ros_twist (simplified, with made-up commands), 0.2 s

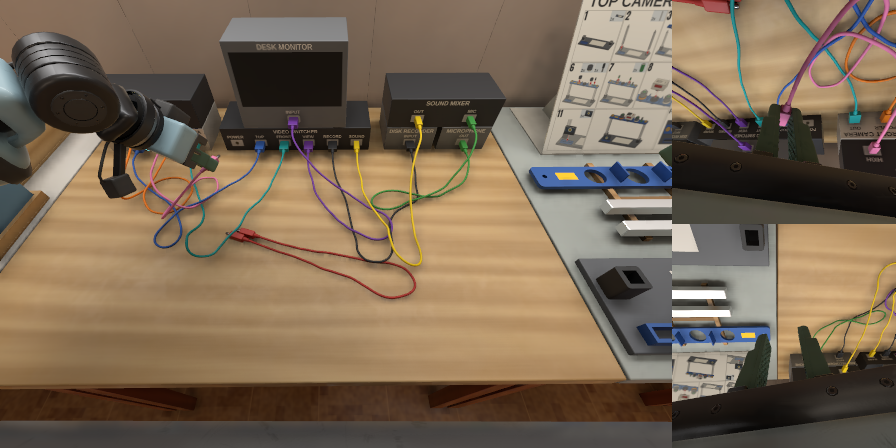R 463 -388 232, 25 7 -97, -26 97 0, 32. L 589 223 104, 45 -22 -87, 45 89 1, 11. Base. Head 0 53. Camera 210 0 431, 60 0 -80, 0 -100 0

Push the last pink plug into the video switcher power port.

right_twist: {linear: {x: 0.000, y: 0.000, z: 0.000}, angular: {x: 0.00, y: 0.00, z: 0.00}}
right_gripper: {position: 0.032}
left_twist: {linear: {x: 0.121, y: -0.015, z: -0.011}, angular: {x: -0.01, y: 0.01, z: 1.16}}
left_gripper: {position: 0.000}
cmd_vel: {linear: {x: 0.000, y: 0.000}, angular: {z: 0.00}}
head: {pan: 0.00, tilt: 0.00}
